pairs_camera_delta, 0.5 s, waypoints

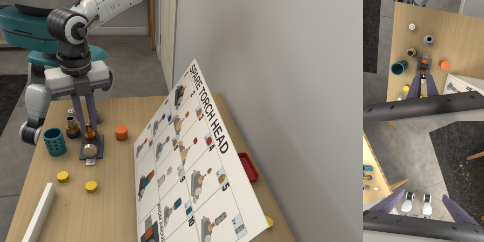R -689 -262 679, -6 77 63, -95 -25 21, 128. L -241 13 703, -6 77 63, 88 -26 41, 15. Base. Camera 547, 6 -77 -63

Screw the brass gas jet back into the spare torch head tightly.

R: position x=+0 y=+0 z=+0 | L: position x=+0 y=+0 z=+0 rotation rx=-3.0 ry=+36.2 rz=+29.4 grip=+11 | base forward=+0 left=+0 turn_left=+0.0
